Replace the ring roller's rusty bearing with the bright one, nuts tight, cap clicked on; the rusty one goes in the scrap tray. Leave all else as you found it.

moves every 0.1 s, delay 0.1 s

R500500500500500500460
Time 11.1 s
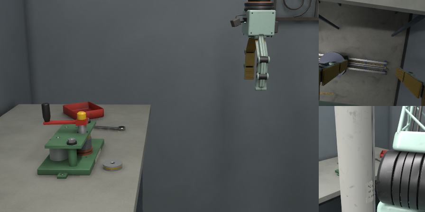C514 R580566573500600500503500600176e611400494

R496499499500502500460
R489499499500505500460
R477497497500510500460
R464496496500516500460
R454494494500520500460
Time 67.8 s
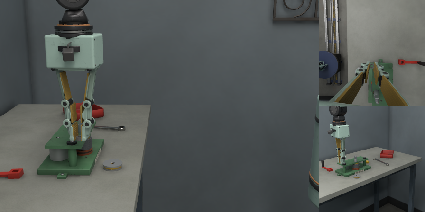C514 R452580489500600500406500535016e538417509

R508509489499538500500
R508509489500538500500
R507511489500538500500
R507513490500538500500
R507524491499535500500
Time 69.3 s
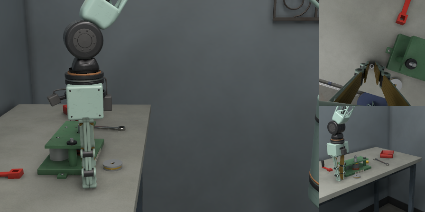C514 R458605481500600500484500599029e530429501

hold
hold
R500493500
R500482501
R500467502500502500500
R499456505500505500503
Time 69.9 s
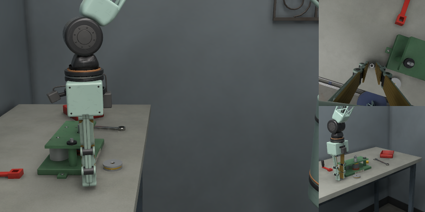C514 R458600481500600500484500599029e533425502

R497453514500513500500
R495456525500523499500
R493467536500533499500
R491476543500540499500
R490482546500543499500
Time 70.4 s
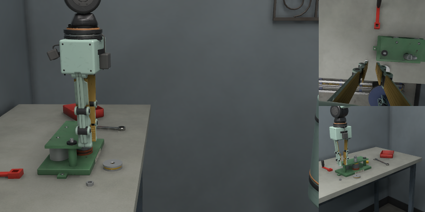C514 R456578494499600500525500597032e541413513

R490484547500544499500
R491484547501544500500
R491484548501544500500
R491484547501543500500
R491484547501543499500
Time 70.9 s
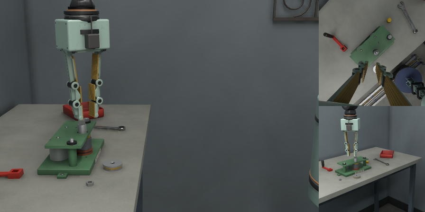C514 R451569519500600499588501547032e542410529

R490483546501543500500
R491485546501543500500
R491491544501540500500
R492501539501536500500
R494521529502528500500
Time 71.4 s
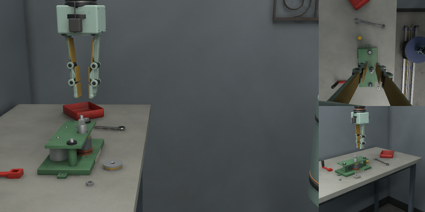C514 R446562544500600498595500470032e542410542

R496539520502519500500
R497547509502509500500
R499541503
R501527500
R501516500500499501479
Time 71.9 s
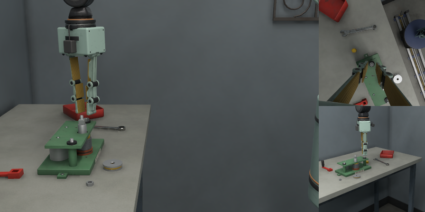C514 R445581551501600500585499448032e533420545

R500506499500500501500
hold
hold
hold
hold
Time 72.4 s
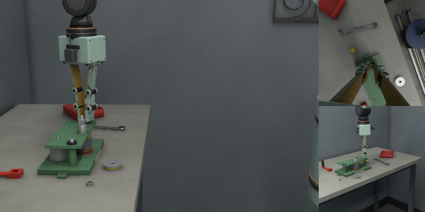C514 R445584551500600500585500448016e532421545

R501500500500499500500
R501500500500495500500
R501500500500490500500
R501500500500482500500
R501500500500476500500
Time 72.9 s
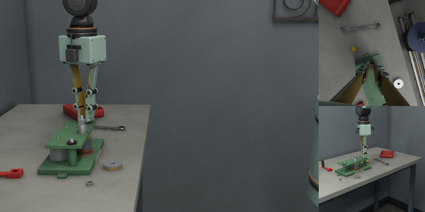C514 R445584551500600500592500461016e532420545

R501500500500478500500
R500500500500485500500
R500500500500493500500
hold
hold
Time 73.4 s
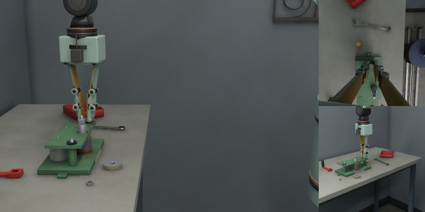C514 R445584551500600500599500483016e532420545

R500500500500482500500
R500500500500465500500
R500500500500459500500
R500500500500460500500
R500500500500460500500
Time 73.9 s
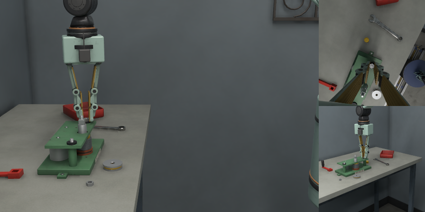C514 R445584551500600500592500539016e532420545

R500500500501459500500
R500500500501459500500
R500500500500459500500
R500500500500459500500
R500500500500459500500
